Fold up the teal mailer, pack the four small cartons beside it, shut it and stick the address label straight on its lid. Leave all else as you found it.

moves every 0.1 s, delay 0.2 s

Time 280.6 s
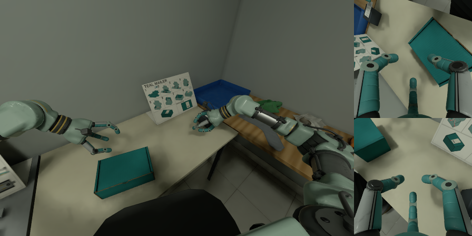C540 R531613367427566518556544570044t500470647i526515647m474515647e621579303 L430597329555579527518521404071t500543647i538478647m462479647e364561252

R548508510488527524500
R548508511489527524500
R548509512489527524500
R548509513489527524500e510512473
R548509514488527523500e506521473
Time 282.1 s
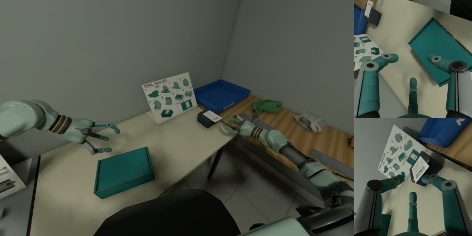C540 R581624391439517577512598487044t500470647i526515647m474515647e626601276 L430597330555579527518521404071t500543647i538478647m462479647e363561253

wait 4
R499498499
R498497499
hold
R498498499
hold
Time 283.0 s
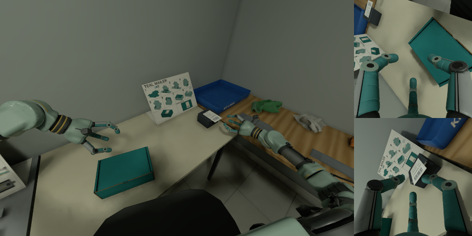C540 R582624391440517578511599487044t500470647i526515647m474515647e626602276 L430597330555579527518521404071t500543647i538478647m462479647e364561253

hold
R493514505e485517507
R487528511e472530514
R481533517
R479526520499499500500
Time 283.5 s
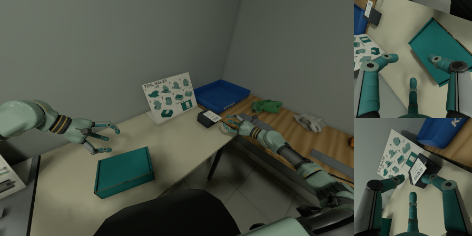C540 R580627393440517578511599487044t500470647i526515647m474515647e622605277 L430597330555579527518521404071t500543647i538478647m462479647e363561253

R480515521
R482507520
R484502519
R485499517
R489498512
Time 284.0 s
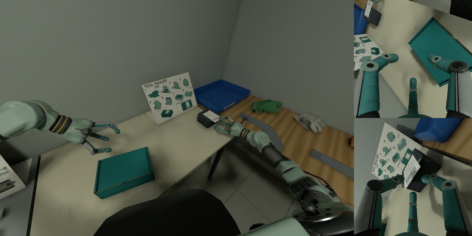C540 R573635401439518577511598486044t500470647i526515647m474515647e613612286 L430597329555579527518521404071t500543647i538478647m462479647e364561252

hold
hold
hold
hold
hold
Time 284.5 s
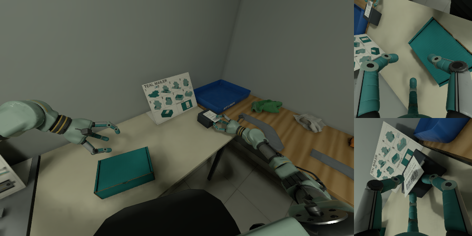C540 R570634404439518577511598486044t500470647i526515647m474515647e611612289 L430597329555579527518521404071t500543647i538478647m462479647e364561252

hold
hold
R501499499
hold
hold
R500498499
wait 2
Rt500505500i496497500m505497500
hold
Rt500506500i495497500
Rt500506500i495497500m505497500
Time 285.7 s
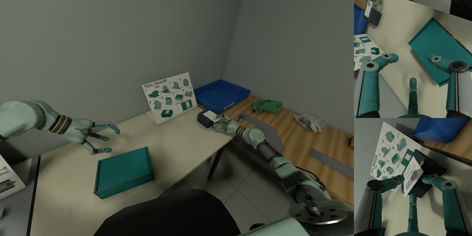C540 R570635404439518577511598486040t500472647i524514647m476514647e610612289 L430597329555579527518521404071t500543647i538478647m462479647e364561252

Rt500505500i495497500m505497500
Rt500505500i495497500m505497500
Rt500505500i495497500m505497500
Rt500505500i495497500m505497500
Rt500505500i495497500m505497500
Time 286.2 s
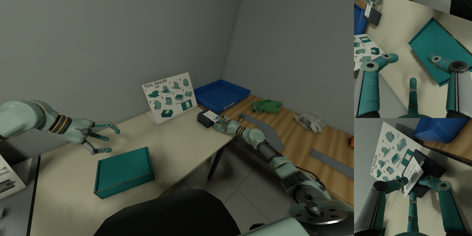C540 R570635404439518577511598486023t500481647i517510647m483510647e610612289 L430597329555579527518521404071t500543647i538478647m462479647e364561252

Rt500505500i495497500m505497500
Rt500505500i495497500m505497500
Rt500505500i495497500m505497500
Rt500506500i495497500m505497500
Rt500500499i494497499m505497499
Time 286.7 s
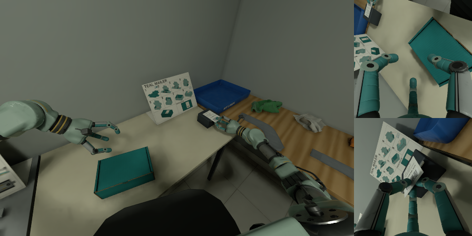C540 R570635404439518577511598486007t500488647i510506647m490506647e610612289 L430597329555579527518521404071t500543647i538478647m462479647e364561252

Rt500503498i497499498m503498498
Rt500506497i494497496m506496496
Rt500510495i491495493m510495493
Rt500510495i490494493m511494493
Rt500510495
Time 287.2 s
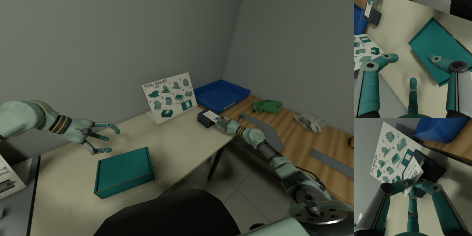C540 R570634404439518577511598486000t500491646i506503646m494503646e611612289 L430597329555579527518521404071t500543647i538478647m462479647e364561252

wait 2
R502495497
R503491494499500499500
R505486492498500498500
R507482489497500497500
R510478486
R509475486497500498500
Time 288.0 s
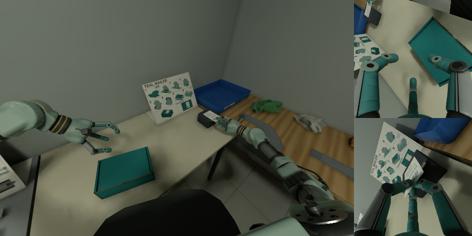C540 R571632403440520577512598485000t500491646i506503645m494503646e615608287 L430597329555579527518521404071t500543647i538478647m462479647e364561252

R509472487497500498500
R509467487497500498500
R508462488
R507460489498500499500
R504469491
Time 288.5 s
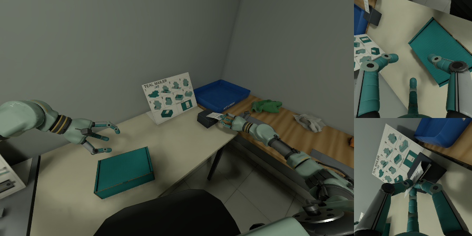C540 R575622398440524577515597481000t500491646i506503645m494503646e625596285 L430597330555579527518521404071t500543647i538478647m462479647e364561252

hold
hold
hold
hold
hold
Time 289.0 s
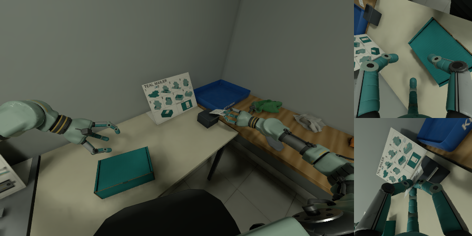C540 R576614396441526576516597479000t500491646i506503645m494503646e630588284 L430597330555579527518521404071t500543647i538478647m462479647e364561253

B499500500
B493499500
B480496500
B466493499
R503495493501500500500 B454492499
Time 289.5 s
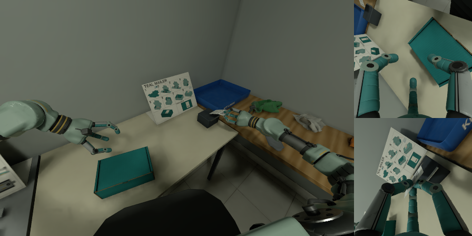C541 R576614396441526576516596479000t500491646i506503645m494503646e631587281 L430598329555579527518520404071t500543647i538478647m462479647e365561249

B445490499
B440489499
B440489499
B443490499
B450491499
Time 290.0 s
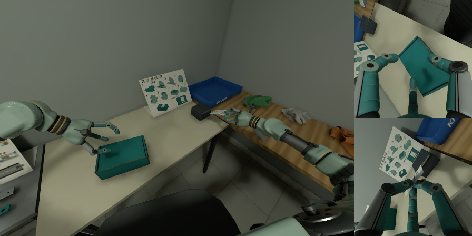C540 R576613396441526576516597480000t500491646i506503645m494503646e631588281 L430597329555579528518521404071t500543647i538478647m462479647e365561250

B460493500
B473495500
B487497500
hold
hold
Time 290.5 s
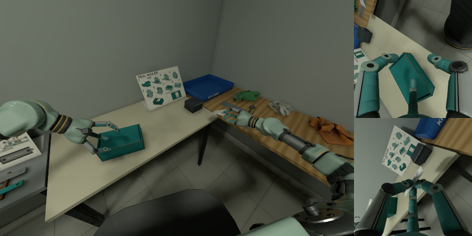C540 R576613398441526576516597480000t500491646i506503645m494503646e628588286 L429597331555579528518521404071t500543647i538478647m462479647e363562255

hold
hold
hold
hold
R500499499
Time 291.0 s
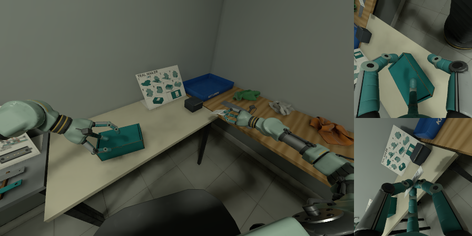C540 R576614396441526576516597479000t500491646i506503645m494503646e630587283 L430597329555579527518521404071t500543647i538478647m462479647e364561252

hold
hold
hold
hold
R489497495500501500500 L496499501502507502500t500497500i498501500m503501500
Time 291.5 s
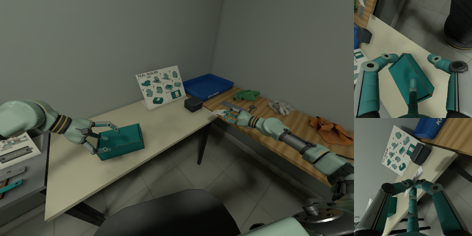C540 R576614396441526576516597479000t500491646i506503645m494503646e630588284 L430597330555579527518521404071t500543647i538478647m462479647e364561252

R477496492 L493500505504515503500t500489500i490506500m510505500
R467495489500502500500 L490500508506521504500t500488500i489506500m511506500
R464494489 L489501509507523504500t500488500i489506500m511506500
R468494489 L490500508506521504500t500493498i491505497m509505497
R473494490501501500500 L491500506505518504500t500498500i498501500m502501500
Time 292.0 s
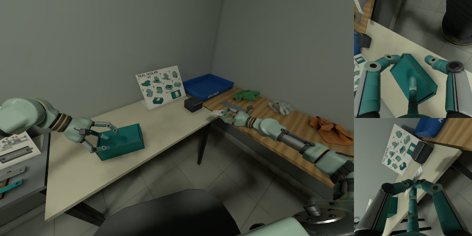C540 R569613395442526577516596479000t500491646i506503645m494503646e631582286 L428597331556580522503525403051t500533647i529483647m471483647e365562256

R478496490 L493500505505516504500t500492498i491505497m509505497
R480497490500502500500 L493500505505515504500t500483494i480512491m520512491
R480498491 L494500505504514503500t500498500i498501500m502501500
R478498491 L493500506504515503500t500507502i507496503m493496503
R465497488500502500500 L489500509507523505500t500511504
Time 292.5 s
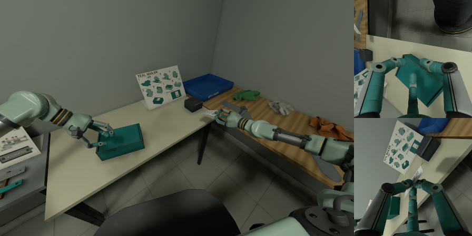C540 R559611391443525578515597480000t500491646i506503645m494503646e631570292 L425598334556582514478531408016t500518643i513492642m487493642e368563261

R449495484500503500500 L485501513510533507500
R438494481500504499500 L481501516512540509500
R433493479499504499500 L480501517512544510500
R432493479499504499500 L480501517513545510500
R432492478499504499500 L481501517513546510500
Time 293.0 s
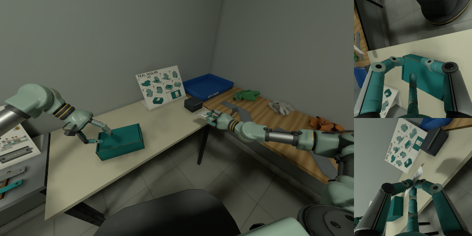C540 R545610387445525580513597479000t500491646i506503645m494503646e627569298 L420599338553585504448537423040t500528647i524486646m476486647e372562268

R432491478500504499500 L481501517513546510500
R431490479 L481501517513546510500
R431490479500504500500 L480502517513545511500
R431489480500504500500 L480502517513545511500
R431489480500504500500 L480502516513545511500
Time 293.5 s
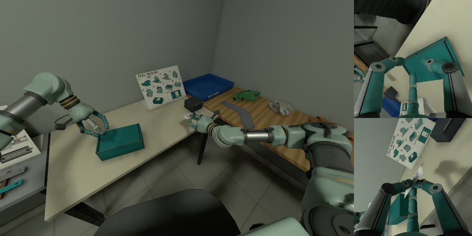C540 R518607379450526583513597478000t500491646i506503645m494503646e613573313 L412600344539591490410536475040t500528647i524486647m476486647e382560281

R431489480500504500500 L481501516513546510500
R431490480500504500500 L481502515513546510500
R431491479500504500500e419509529 L481502515513546510500e516506512
R431492479500504500500e417505524 L481502515513546510500
R430494479500504500500e416504518 L481502515513545510500
